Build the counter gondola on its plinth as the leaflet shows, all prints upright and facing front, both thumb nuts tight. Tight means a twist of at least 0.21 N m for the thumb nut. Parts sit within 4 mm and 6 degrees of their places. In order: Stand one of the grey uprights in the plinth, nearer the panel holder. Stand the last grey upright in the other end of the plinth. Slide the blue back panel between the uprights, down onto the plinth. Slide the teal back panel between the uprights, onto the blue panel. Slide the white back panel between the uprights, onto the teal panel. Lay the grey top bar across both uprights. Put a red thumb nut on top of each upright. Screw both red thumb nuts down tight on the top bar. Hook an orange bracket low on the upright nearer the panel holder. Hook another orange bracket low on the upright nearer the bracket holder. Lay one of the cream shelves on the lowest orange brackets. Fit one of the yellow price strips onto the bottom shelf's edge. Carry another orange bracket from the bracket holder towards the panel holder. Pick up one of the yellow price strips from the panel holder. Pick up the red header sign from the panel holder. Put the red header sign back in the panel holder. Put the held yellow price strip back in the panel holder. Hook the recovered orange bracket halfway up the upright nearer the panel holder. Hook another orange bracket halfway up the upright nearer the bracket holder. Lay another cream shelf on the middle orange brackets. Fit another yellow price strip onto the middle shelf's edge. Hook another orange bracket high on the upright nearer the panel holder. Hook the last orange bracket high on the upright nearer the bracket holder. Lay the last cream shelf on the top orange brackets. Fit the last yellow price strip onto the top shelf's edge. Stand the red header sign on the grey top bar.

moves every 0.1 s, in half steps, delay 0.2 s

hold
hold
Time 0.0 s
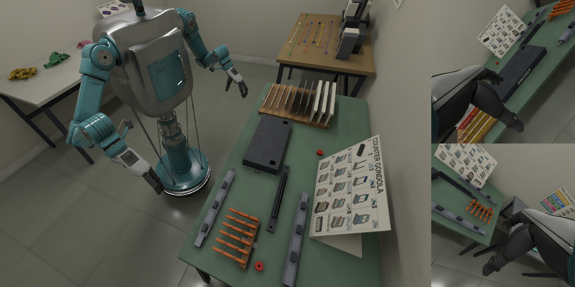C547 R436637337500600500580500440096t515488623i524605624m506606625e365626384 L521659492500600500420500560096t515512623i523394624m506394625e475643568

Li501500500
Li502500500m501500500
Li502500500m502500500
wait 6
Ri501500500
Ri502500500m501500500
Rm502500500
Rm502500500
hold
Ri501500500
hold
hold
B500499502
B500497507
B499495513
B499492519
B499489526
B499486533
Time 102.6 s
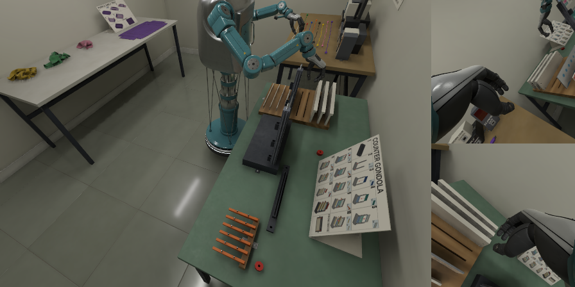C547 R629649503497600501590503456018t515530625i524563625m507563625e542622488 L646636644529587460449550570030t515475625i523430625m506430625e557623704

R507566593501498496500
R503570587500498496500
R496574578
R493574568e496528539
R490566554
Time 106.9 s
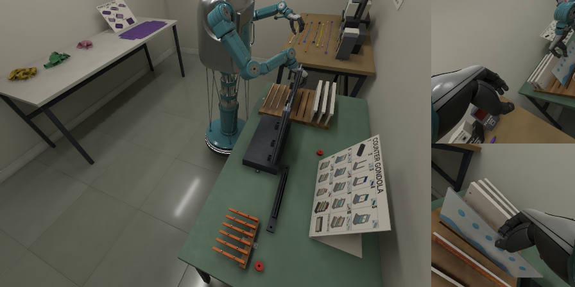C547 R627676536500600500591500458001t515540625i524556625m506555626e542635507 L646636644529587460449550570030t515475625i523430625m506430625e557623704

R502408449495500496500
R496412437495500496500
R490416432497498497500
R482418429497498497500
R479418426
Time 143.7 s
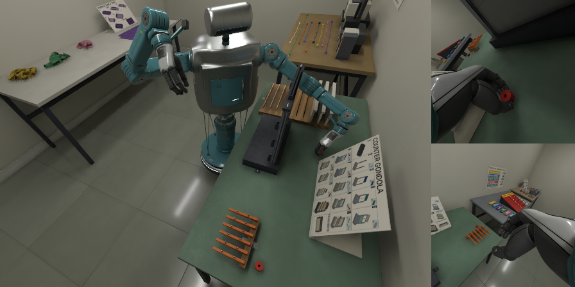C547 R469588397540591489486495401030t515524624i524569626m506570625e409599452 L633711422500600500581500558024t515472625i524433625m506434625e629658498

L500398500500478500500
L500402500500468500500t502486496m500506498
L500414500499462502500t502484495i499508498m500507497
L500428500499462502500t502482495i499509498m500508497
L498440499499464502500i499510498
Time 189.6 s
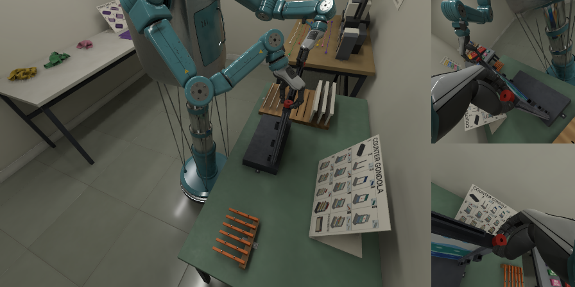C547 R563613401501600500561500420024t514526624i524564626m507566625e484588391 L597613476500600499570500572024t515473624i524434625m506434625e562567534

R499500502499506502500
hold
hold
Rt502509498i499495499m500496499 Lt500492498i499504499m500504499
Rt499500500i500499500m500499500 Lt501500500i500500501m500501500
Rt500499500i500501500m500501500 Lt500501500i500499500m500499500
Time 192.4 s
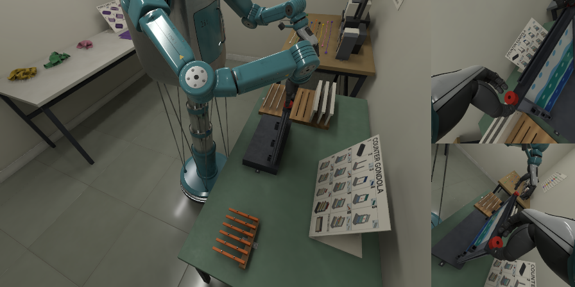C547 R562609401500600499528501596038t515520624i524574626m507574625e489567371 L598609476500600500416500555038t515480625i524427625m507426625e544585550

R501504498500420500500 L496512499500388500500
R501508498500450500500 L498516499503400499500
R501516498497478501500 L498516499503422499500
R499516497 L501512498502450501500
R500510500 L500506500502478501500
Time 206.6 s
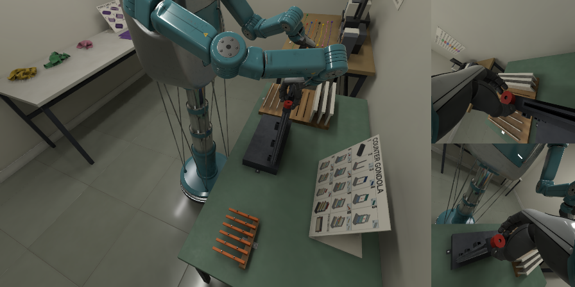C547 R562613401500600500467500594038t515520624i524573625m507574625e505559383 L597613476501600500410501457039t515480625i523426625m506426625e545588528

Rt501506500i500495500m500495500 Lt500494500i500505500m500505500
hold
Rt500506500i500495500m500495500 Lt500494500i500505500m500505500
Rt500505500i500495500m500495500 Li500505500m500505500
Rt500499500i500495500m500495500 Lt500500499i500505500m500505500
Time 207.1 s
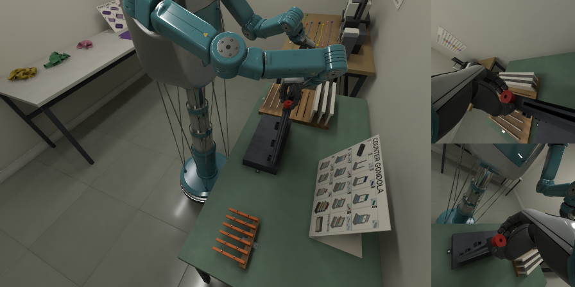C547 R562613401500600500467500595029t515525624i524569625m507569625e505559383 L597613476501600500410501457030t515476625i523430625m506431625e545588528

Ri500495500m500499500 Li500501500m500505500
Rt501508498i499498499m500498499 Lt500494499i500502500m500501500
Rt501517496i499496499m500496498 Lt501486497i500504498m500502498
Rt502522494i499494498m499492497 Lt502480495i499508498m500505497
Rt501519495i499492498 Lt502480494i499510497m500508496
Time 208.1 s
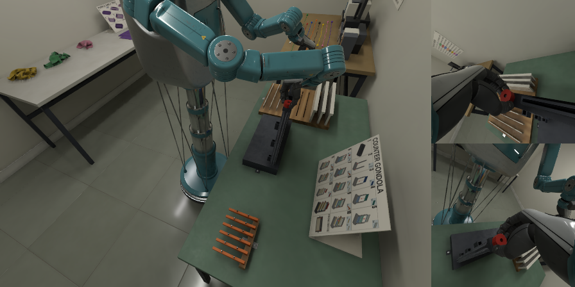C547 R562613401500600499484501599023t514527624i524565625m506567625e498563377 L597613476501600500404501473023t515472624i524433625m507435625e545588535

R505492504501614498500t505519495m499491497 L502494501499610502500e519456597
R506494502500614500500 L503494497497612501500
R504496500503614499500 L505492498497612501500
R501496496503614499500 L503492497499610502500
R499496497501614498500 L500494496500610500500
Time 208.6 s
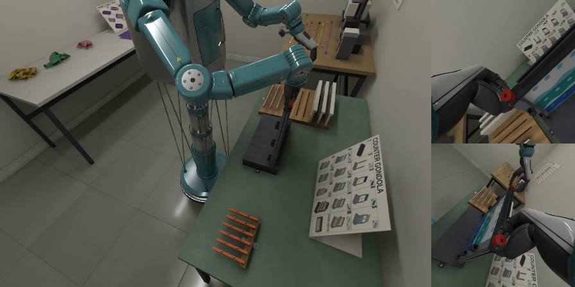C547 R563612401499600499574502568023t515527624i524564625m506566625e477573367 L598613476500600501424499565023t516472624i524433625m507435625e549577557

R498498499501614498500 L497496497497612501500
R497498501501614498500 L496496499499612502500
R495500502500614500500 L498498499499612502500
R497502503499614502500 L497500501499612502500
R497504501497602501500 L499500502500600500500
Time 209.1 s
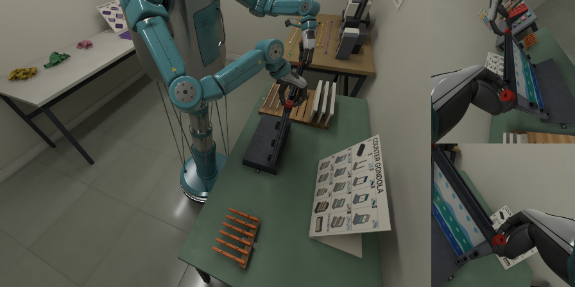C547 R563613401500600501592500461023t515527624i524565625m506567625e477584377 L597613475501600501526499597023t516472624i524433625m507435625e559568549

R499502502497580501500e547506561 L499502502502580501500
R497502501499552502500 L499502502502552501500
R498502499499524502500
L499500502503506499500
hold
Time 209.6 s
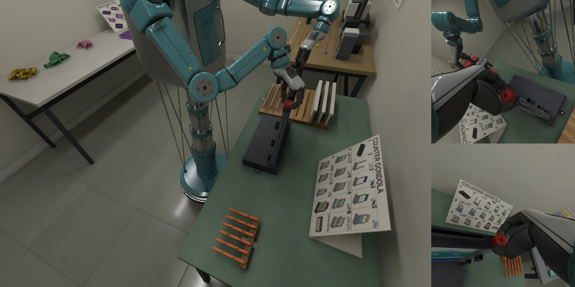C547 R563613401501600500553500415023t515527624i524565625m506567625e486587391 L597613476500600499576500565023t516472624i524433625m507435625e564563533

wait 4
R500502500
hold
L500500500500500500500
hold
Rt501514496i498494498m500493497 Lt501486497i498508498m500506499
Rt500505499i499498500m500497499 Lt500495499i499503499m500502499
Rt500499500i500501500m500501500 Lt500501500i500499500m500499500
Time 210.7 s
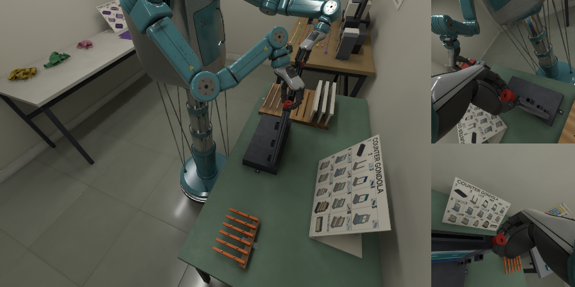C547 R562613401500600500552500415027t515525625i524566625m506568625e486586391 L597613476500600500577500564026t516474625i524432626m507434625e564563533

Rt500499500i501501500m500501500 Lt500501500i501499500
Rt500499500i501502500m500502500 Lt500502500i500498500m500498500
Rt501498500i500502500m500502500 Lt500502500i500498500m500497500
Rt501494500i500506500m500506500 Lt500506500i500495500m500493500
Lt500505500i500495500m500492500
R500500500t500497500i499504500m500503500 Li499496500m500492500
hold
R500498500500496500500 L498500499m499495501
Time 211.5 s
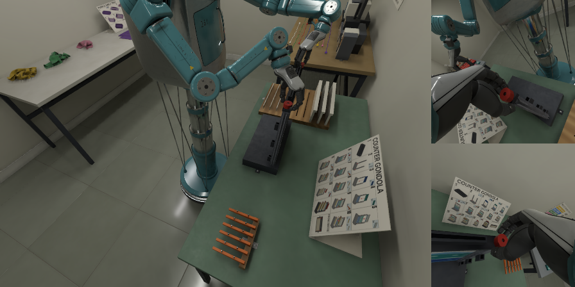C547 R562613401500600500552500415038t515520625i524573625m506574625e486587391 L597613476500600500577500564039t516480625i524425626m507427625e564563533

R498492499500476500500 L498492499
R497486501500452500500 L498482499500496500500i500501499
R498482499500424500500 L497480497500476500500
R501484498500400500500 L497488497500452500500i500502500m500501500
R503488497500388500500e454462418 L499494497500424500500m501503500
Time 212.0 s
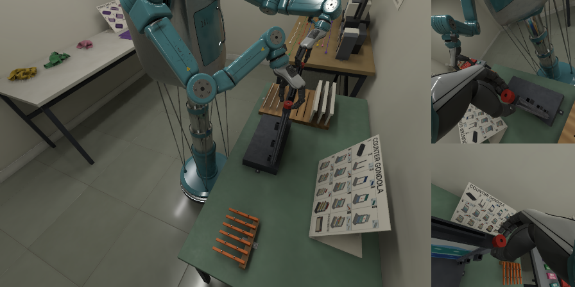C547 R562611401500600499583500444038t515520625i524573625m506574625e481585384 L597610475500600500568499573041t516480625i523425625m506423626e564563535

R505492498502386501500 L501496498500402500500m501504500
R504494500502388501500 L501496498498390499500
R504496501503388499500 L503498499498388499500
R501498503503390499500 L504498500498390499500
R501498503503392499500 L506498502498392499500
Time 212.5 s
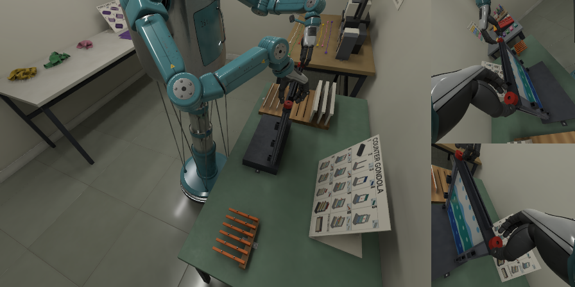C547 R563609401499600499590501543038t515520625i524573625m506574625e475574367 L597609475500600502483498598038t516480625i523427625m507427626e556569555

R499500502502390501500 L503500503498392499500
R497500501502388501500 L501502503498390499500
R498502499502386501500 L497504501499388497500
R501504498500388500500 L496504500499388497500
R501502498500408500500 L496508500500386500500
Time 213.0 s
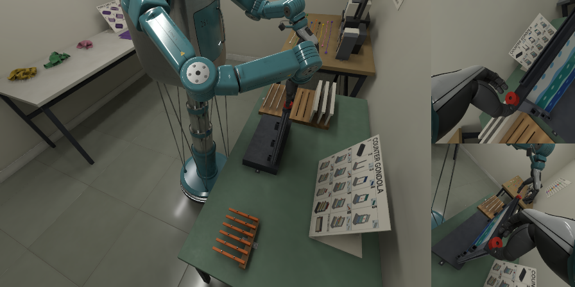C547 R562610401500600500520500598038t515520625i524573625m506574625e491565371 L598609476500600500412500547038t516480625i523427625m507427626e550577554

R501504498499432502500 L496514500502388501500
R499514497497462501500 L496518499502408501500
R501520498498486499500 L499518497503432499500
R498516499 L500512500503462499500
hold
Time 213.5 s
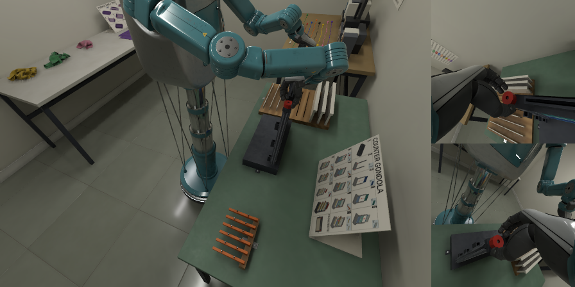C547 R562612401500600500468500595038t515520625i524573625m506574625e504558382 L597613476501600499408500462038t516480625i523427625m507427626e547586532

R500502500
hold
Rt500504500i500498500m501497500 Lt500497500i500502500m500503500
Rt500507500i500496500m501495500 Lt500495500i500505500m500506500
Ri500496500m500495500 Lt499495500
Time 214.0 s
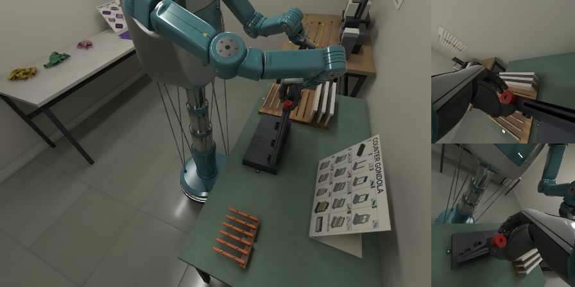C547 R562613401500600500468500595037t515521625i524572625m506573625e504559382 L597613476501600500410501457037t516480625i523427625m507427626e547586530

Rt500505500i500496500m500495500 Lt499495500i500505500m500506500
Rt500505500i500496500m500495500 Lt500495500i500505500m500506500
Rt500500499i500496500m500497500 Lt500500499i500505500m500506500
Rt500507498i500498499m500497498 Lt500495499i500501500m500502499
Rt501514496i499496498m499495497 Lt501487497i500503499m499504498
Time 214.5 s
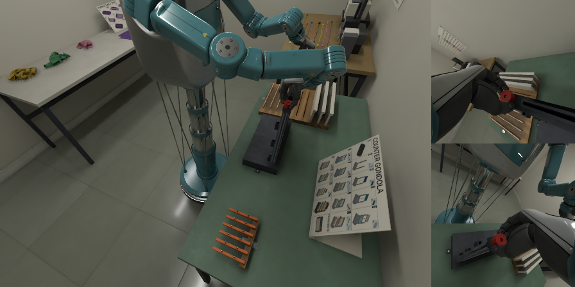C547 R562613401500600500468500595027t515525625i524567625m507567626e504559382 L597613476501600500410501457027t515477625i524434626m507436626e547586530

Rt502521494i499494498m499492497 Lt502480495i499506498m499506497
Rt502519495i499493498 Lt501480494i499508497m499508496
R499498502500502500500t502517495i499492498 L500500500500502500500t501480494i499510497m500510496
R501496503500520500500m500491497 L500498500500520500500
R500494504500544500500 L498496499499544502500t501481495
R499494504500574500500 L497496501499574502500
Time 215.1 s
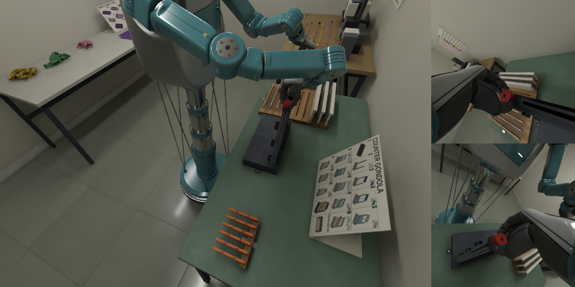C547 R562613401500600500474500596024t515528624i524567625m506567625e503560381 L597613476501600500407501462023t515473624i524434625m506435625e547586531

R500492504500600500500 L499494502500598500500
R502492505500612500500 L502494501500610500500e515460600
R505494504503614499500 L503492499499612502500
R504496501503610499500 L505492498499610502500
R503496497501608498500 L506492496497606501500
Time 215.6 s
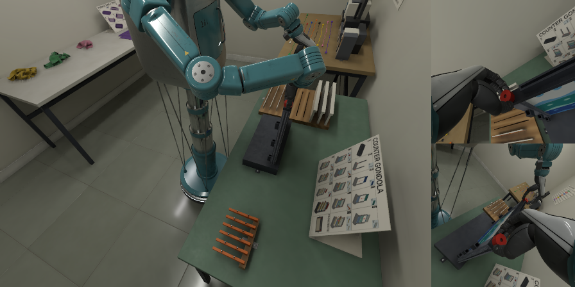C547 R563613401500600499557501582024t515528624i524567625m506566625e482571368 L597613476500600502411499546023t515473624i524434625m506435626e549579554

R501496496500608500500 L501492496497606501500
R499496497501608498500 L499494497497606501500
R496498499501608498500 L497496497498606499500
R496500500500608500500 L496496499500606500500
R497500503500610500500 L496498500499608502500
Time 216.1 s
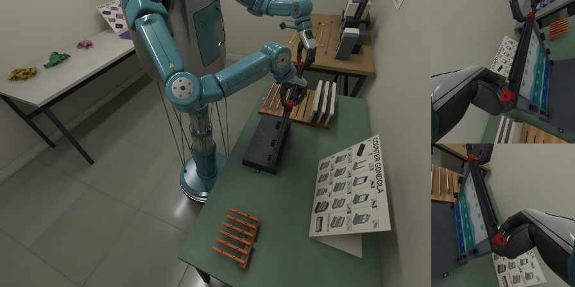C547 R563613401500600500600500508024t515528624i524567625m506566625e474579370 L598613475500600501480499598023t515473625i524434625m506435626e556569557

R497502503500612500500 L499500502499612502500
R497502501497600501500e554518572 L499502502502598501500
R500502500497578501500 L499502502502576501500
R500502500499548502500 L499502502502548501500
R497500501499520502500
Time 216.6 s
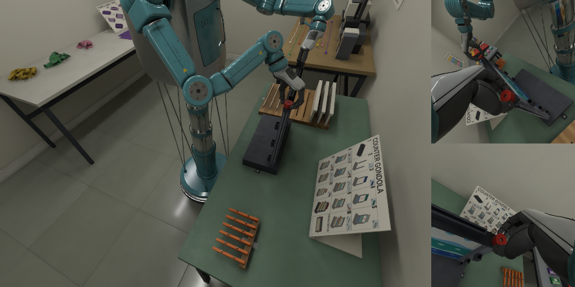C547 R563613401501600500565500424024t515528624i524567625m506566625e484586388 L597613475500600500566500575023t515473625i524434625m506435626e564563536

L499500502
hold
R500500500499500502500
hold
Rt501512497i499495499m500495498 L500500500500502500500t501487496i498507498m500507497
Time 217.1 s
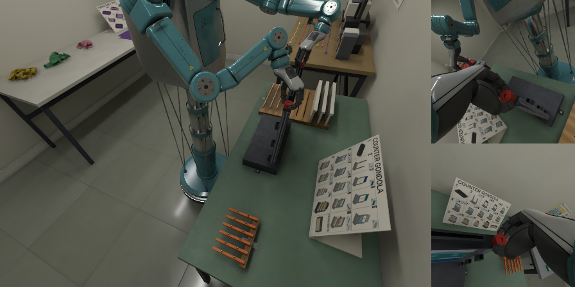C547 R562613401501600500553500415024t515528624i524567625m506566625e486586390 L597613476500600500576500565023t515473625i524434625m506435626e565562533

Rt500504499i500499499m500498499 Lt500496499i499502499m500502499
Rt500499500i500501500m500501500 Lt500501500i500499500m500499500
Rt500499500i500501500m500501500 Lt500501500i501499500m500498500
Rt500498500i500502500m500502500 Lt500502500i500498500m500498500
Rt500498500i500502500m500502500 Lt500502500i500498500m500497500
Rt500494500i500505500m500505500 Lt500506500i500494500m500492500
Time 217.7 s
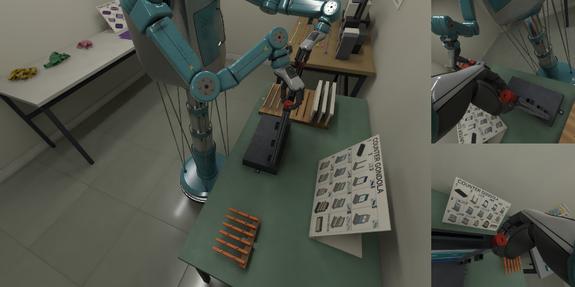C547 R562613401500600500553500415028t515526624i524569625m506568625e486586390 L597613476500600500577500564027t516475625i525431625m507434626e565562533

Rt500495500 Lt500505500i500494500m500491500
Ri500502500 Lt500503500i499494500
Lm500495500
R500500500500494500500 L500498500i499500500
R497492501500474500500 L498490499i500502500
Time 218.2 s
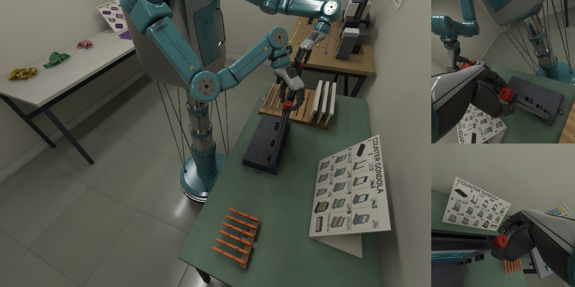C547 R562613401500600500553500415038t515520624i524573625m506573625e486586390 L597613476500600500577500564040t515480625i524423625m507426625e565562533

R497484501500450500500 L498482499501494498500m500498500
R499482497500422500500 L497482497501474498500
R501484496502400501500e452470419 L499488497500450500500i500502500m500501500
R503488497502388501500 L499492497500420500500m500503500
R505492498502388501500 L499496497500400500500
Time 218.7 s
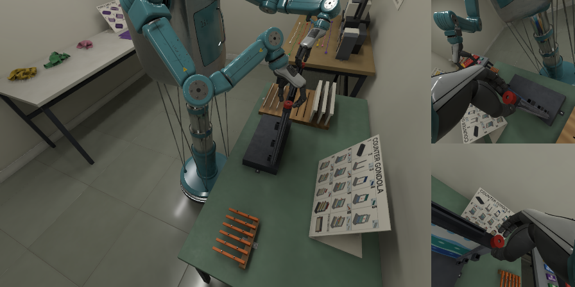C547 R562610401499600499589500455038t515520624i524573625m506573625e479583378 L597610475501600501564499577040t515480625i524425625m507424625e564563539

R504496500503390499500 L501498498498392499500
R504496501503392499500 L503498499498392499500
R501498503503392499500 L504498500496394499500e468518550
R501500503503392499500 L506498500496394499500e467532524
R499500504502392501500 L503500503498392499500
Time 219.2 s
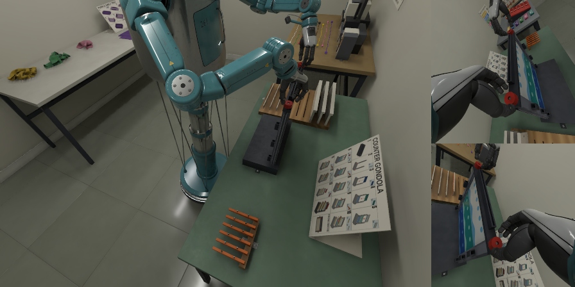C547 R563609401499600499585501553038t515520624i524573625m506573625e477571365 L597609475501600502473499596038t515480625i524427625m507427625e555568558

R497500501502390501500 L500502504498390499500
R498502499500388500500 L497504503498388499500
R499502497500390500500 L496506500500386500500
R499502497500408500500 L496510500500386500500
R501504498500432500500 L496514500500390500500
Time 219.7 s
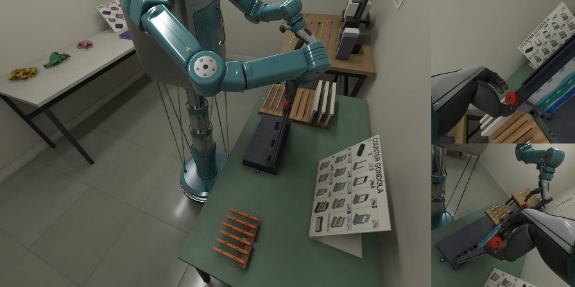C547 R562610401500600500501500600038t515520624i524573625m506573625e496562374 L597610476500600500404500529038t515480625i524427625m507427625e549580550

R501514498497460501500 L496516499503408499500
R501522498 L499516497504432500500
R500518500 L500514500504462501500
L500506500502486501500
hold
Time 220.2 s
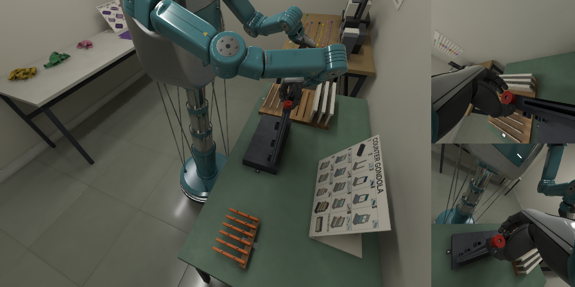C547 R562613401500600500468500595038t515520624i524573625m506573625e505558382 L597613476500600500409500458038t515480625i524427625m507427625e547586530

R500500500
Rt500503500i500499501m501498500 Lt500498500i500502500m500502500
Rt500506500i500496501m501495500 Lt500495500i500505500m500505500
Ri500496500m500495500 Lt500495500i500505500m500505500
Rt500504500i500494500m500495500 Lt500495500i500505500m500505500
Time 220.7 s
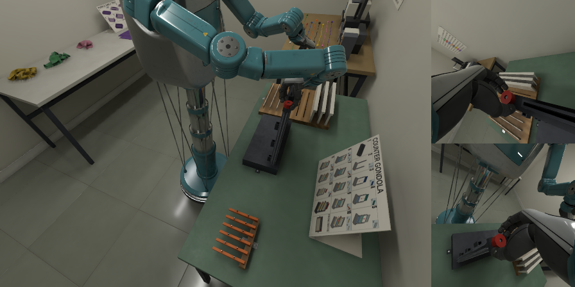C547 R562613401500600500469500595034t515523624i524572626m507571625e505558382 L597613476501600500410501457035t515478625i524429625m507429625e547586530

Rt500499500i500494500m500495500 Lt499500500i500505500m500505500
Ri500495500m500495500 Li500505500m500505500
Rt500503499i500499499m500499499 Li500501500m500505500
Rt501513498i499497499m500497499 Lt500494499i500501499m500501499
Rt502519495i499495498m500495497 Lt501486497i499504499m500503498
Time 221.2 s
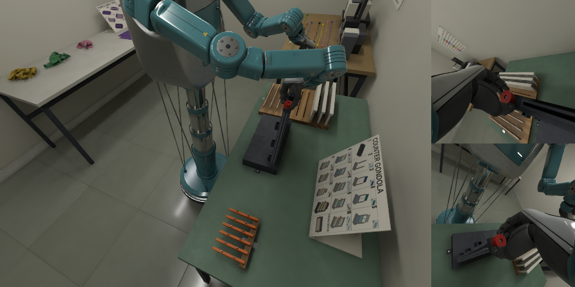C547 R562613401500600500469500595027t515523624i524565626m507565626e505558382 L597613476501600500410501457027t515478625i524435626m507436626e547586530

Rt502519495i499492498m499492497 Lt501483496i499506498m500504497
R500500500500502500500t502518495i499490497m499490496 L500500500500502500500t501486497m499506498
R499496502500520500500 L498500499500520500500i499508498
R499494504500544500500 L497498501500544500500
R499494504501574498500i498491498m500491497 L497496501500574500500m500506498e509484578
R500492504501598498500 L499496502499598502500
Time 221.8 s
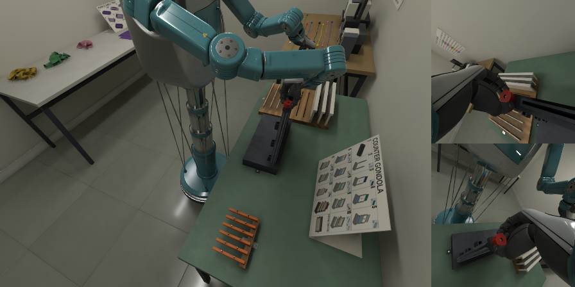C547 R562613401500600499479501598024t515527624i524566625m506566625e500561378 L597613476501600500406501467024t515474624i524435625m506435625e547586534

R503492503501610498500 L502494501499610502500t501485496m500507497
R505494504502614501500 L504494500499612502500t501483495i499510497m500508497
R504496501502612501500 L505494498499610502500t501481495
R503496497501608498500 L505492498497606501500
R501496496501606498500 L501492496497606501500i498510497
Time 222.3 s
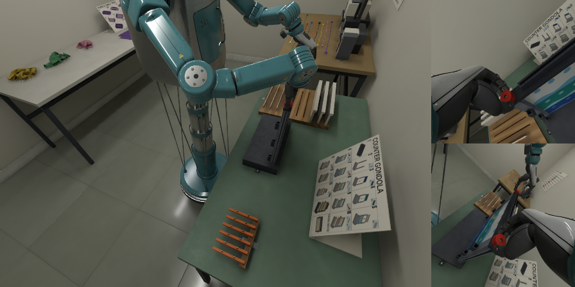C547 R563613401499600499565501576024t514526624i524565625m507566626e479571366 L598613476500600502417499555024t516474624i524435625m506436625e550576557

R499496497501608498500 L499494497498606499500
R498498499501608498500 L497494497500606500500
R496500500501608498500 L496496499499606502500
R495500502500610500500 L498498499499608502500
R497502503499612502500 L499500502499610502500
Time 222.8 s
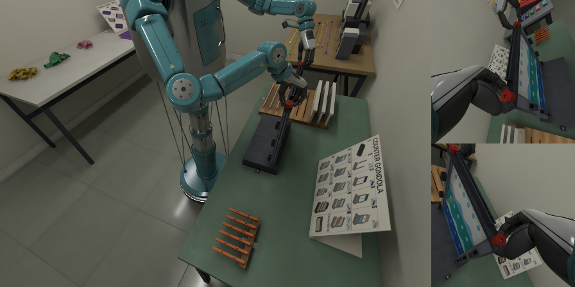C547 R563613401500600500599500488024t514526624i524565625m507566626e475580372 L597613475501600501499499600024t516474624i524435625m506436625e557567554

R499502502499598502500e556520571 L499500504500598500500
R500504500497576501500 L499502502502578501500
R498502499497548501500 L499502502502548501500
R497502501499522502500 L499502502502520501500
hold
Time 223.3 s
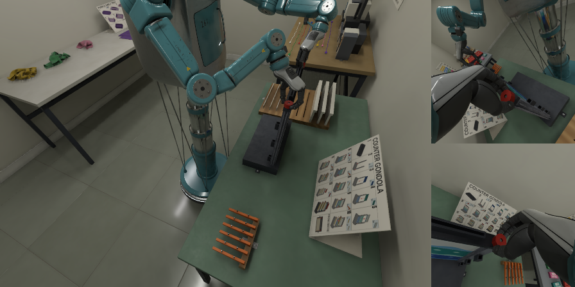C547 R563613401501600500555500417024t514526624i524565625m507566626e486586388 L597613475500600499575501566024t516474624i524434625m506436625e565562534

Lt499488497i499508498m500505498
hold
Rt504518495
Rt502509498i499496499m500496498 Lt499494499i500504499m500502499
Rt499500500i500501500m500500501 Lt501500500i500499500m500499500
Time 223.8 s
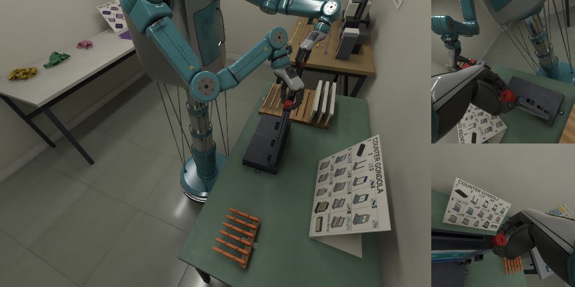C547 R562613401501600500553500415024t515526624i524565625m507566625e486586389 L597613476500600500576500565024t516474625i524434625m506436625e565562533

Rt499499500m500501500 Lt500501500
Rt500498500i500502500m500502500 Lt500501500i500499500m500498500
Rt500498500i500502500m500502500 Lt500502500i500498500m500497500
Rt500497500i500503500m500503500 Lt500503500i500497500m500496500
Rt501496500i500506500m500507500 Lt500505500i500494500m500491500
Ri500505500m500507500 Lt499504500i500494500m500491500
Rm500506500 Lt499502500i500496499m500492500
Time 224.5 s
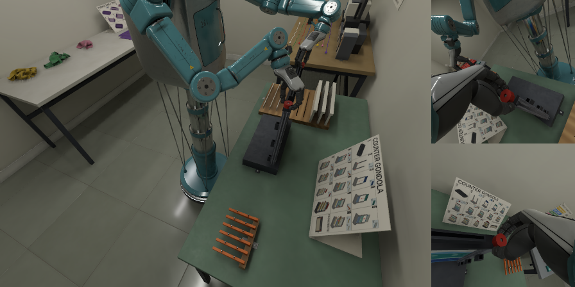C547 R562614401500600500553500415032t514523624i524569626m507569625e486586389 L597613476500600500576500564031t516477625i524430626m506432625e565562533

Rm500504500 Li500498499m500494500
R500494500500486500500 L499494497
R498486499500462500500 L499484497
R499482497500434500500m500498500 L497478497501486498500i500501501
R499482497500408500500m500497500e454474425 L497484497501464498500i500502501m500498501
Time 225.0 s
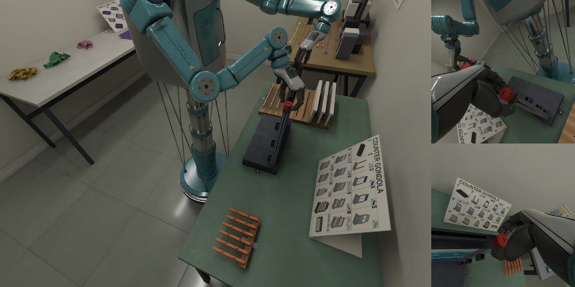C547 R563613401500600500560500420040t515520624i524574626m507576625e485585386 L597613476500600500576500564041t515480625i524424625m506425625e565562533

R503486499500392500500 L498492499500434500500m500503501
R505492498502386501500 L499494497500406500500i500502500m500504500
R504496500502388501500 L501496498498394499500
R504496500503392499500 L503496497498392499500
R502496501503392499500 L503498499498392499500
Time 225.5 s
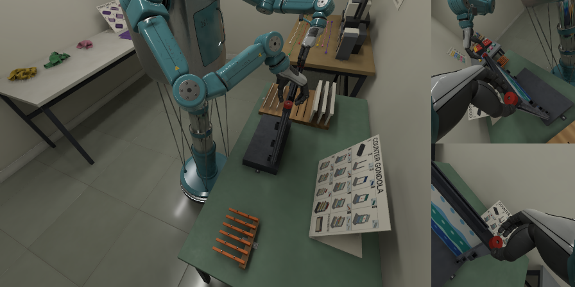C547 R563610401499600499600501496039t515520624i524574626m507574625e475576368 L597610475501600502531498595039t515480625i524426626m506426625e559566551

R501498503503392499500 L504498500498392499500e467526537
R500500504502392501500 L506500502496392499500
R499500504502390501500 L502502505498390499500
R498500499502388501500 L499502504498388499500
R499502497500386500500 L496502500498386499500
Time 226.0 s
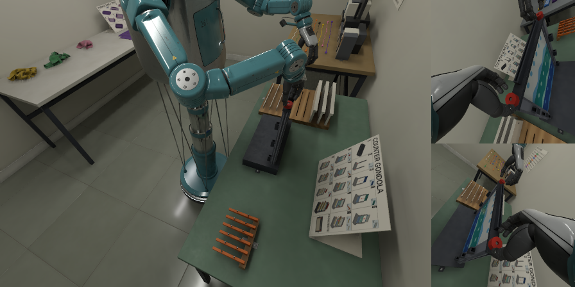C547 R563610402499600499557501582039t515520624i524574626m507574625e485567367 L598609475500600501437499578039t515480625i524426626m506426625e552573558

R499504497500396500500 L496506500501384498500
R499504497500420500500 L496514500503384499500
R499508497500448500500 L497518501502396501500
R501518498497474501500 L498518499502420501500
R501522498 L500514500502446501500
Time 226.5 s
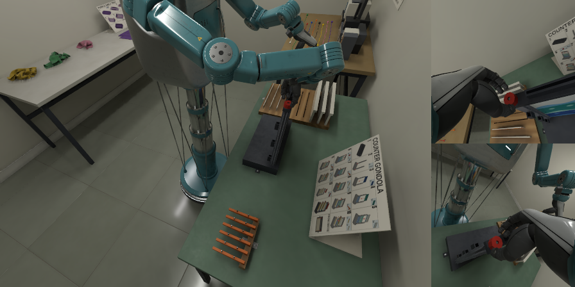C547 R562610401500600501474499596039t515520624i524574626m507574625e504558380 L597611476500600499401500486039t515480625i524426626m506426625e548585537

R500512500 L500508500502474501500
hold
R500500500
hold
Rt500505500i500494500m500495500 Lt500494500i500506500m500505500
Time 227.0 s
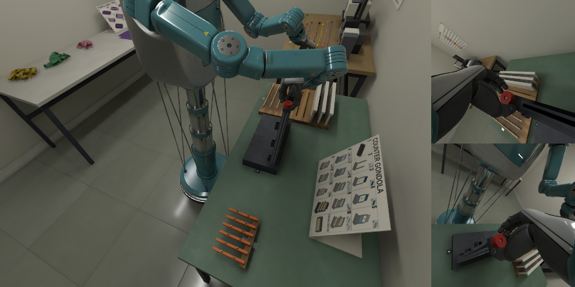C547 R562613401500600500467500594039t515520624i524574626m507574625e505558383 L597613476500600500411500454039t515480625i524426626m506426625e547586529

hold
Rt500505500i500494500m500495500 Lt500494500i500506500m500505500
Rt500504500i500494500m500495500 Lt500495500i500506500m500505500
Rt500504500i500494500m500495500 Lt500500499i500506500m500505500
Rt500500499i500498500m500499500 Li500501499m500505500
Rt501510497i499496498m500497498 Lt500494499i499504499m500501500
